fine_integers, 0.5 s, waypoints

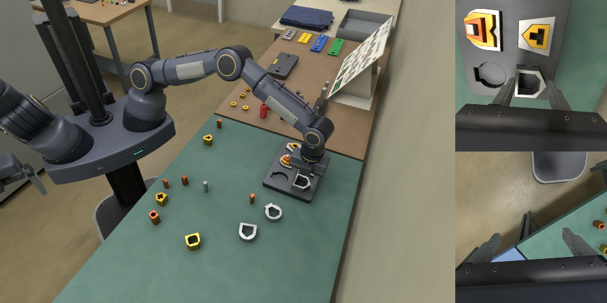R 352 -272 240, 0 0 -100, 0 100 0, 110. L 602 471 50, 0 0 -100, 87 50 0, 55. Base. Camera 950 -57 807, -58 38 -72, 55 83 -1
35195,-27247,23985,3,-31397,-5,11000,60160,47123,4980,15739,27171,-42,5547,0,0,0

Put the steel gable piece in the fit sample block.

35218,-27225,23975,2,-31405,-11,11000,60200,47143,4491,15738,27161,-65,4571,9,-12,-4
